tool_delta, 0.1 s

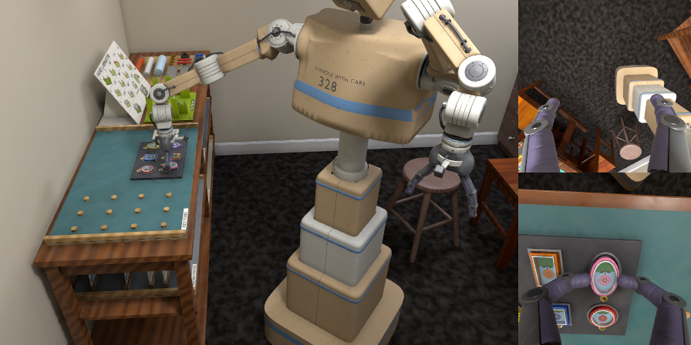R -364 1032 1507, 0 100 0, 5 0 -100, 33, tips 0 -25 130, 0 24 130. L 413 685 847, 0 100 0, -80 0 60, 126, tips 0 75 146, 0 -74 147. Base. Camera 1070, -1 58 82, 100 1 0

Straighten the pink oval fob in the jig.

R501500499500500500485t500504499i500495498 L500500500500500500500 B500500500
